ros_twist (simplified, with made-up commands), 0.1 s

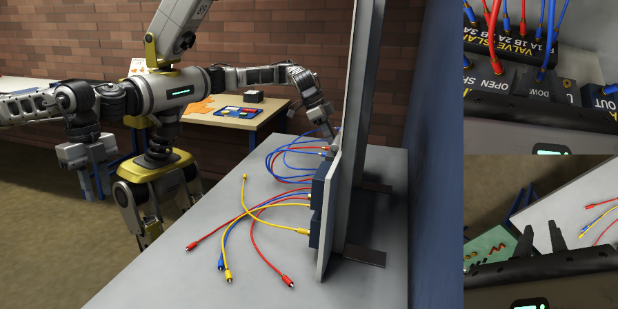R 314 -432 206, 13 1 -99, 0 100 1, 29. L 513 283 178, 47 14 -87, -28 96 0, 28. Base. Camera 993 -767 569, -61 70 -37, 76 65 -1

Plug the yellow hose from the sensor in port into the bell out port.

right_twist: {linear: {x: -0.001, y: 0.029, z: 0.000}, angular: {x: 0.04, y: -0.01, z: 0.13}}
right_gripper: {position: 0.029}
left_twist: {linear: {x: -0.023, y: -0.005, z: 0.028}, angular: {x: 0.00, y: 0.00, z: 0.00}}
left_gripper: {position: 0.028}
cmd_vel: {linear: {x: 0.000, y: 0.000}, angular: {z: 0.00}}
